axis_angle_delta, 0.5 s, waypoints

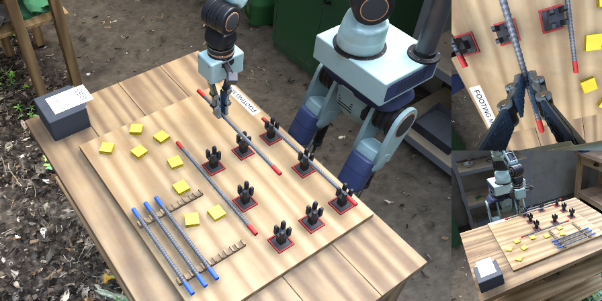R 468 -53 980, 0 -1 -100, 100 -1 0, 9. Base. Camera 1027 765 1893, -39 -55 -73, -82 57 0

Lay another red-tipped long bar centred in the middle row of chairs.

position: -1.6 12.0 -0.3; rotation: 0.96 0.24 0.11 0.6; gripper: 0.0
base: 0.0 0.0 0.0
